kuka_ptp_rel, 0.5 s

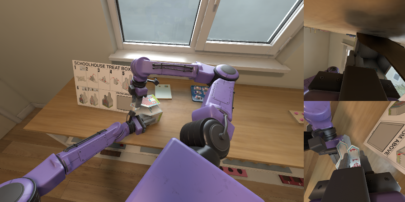R joints 119 87 67 124 -47 -100 -2, 412 -310 158, 8 21 -97, 94 -34 0, 31. L joints 81 -13 63 72 33 -28 63, 316 -332 68, -32 -91 -25, 94 -34 0, 6. Torso joints 669. Base. Head -51 49. Camera 99 -60 622, 42 -51 -75, -77 -63 0

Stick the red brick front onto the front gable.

R: PTP_REL {A1 -0.05, A2 0.62, A3 -0.16, A4 0.83, A5 -0.23, A6 0.25, A7 0.08}
R: GRIP(0.0)
L: PTP_REL {A1 0.00, A2 0.04, A3 0.01, A4 0.05, A5 0.00, A6 0.01, A7 -0.02}
L: GRIP(0.0)
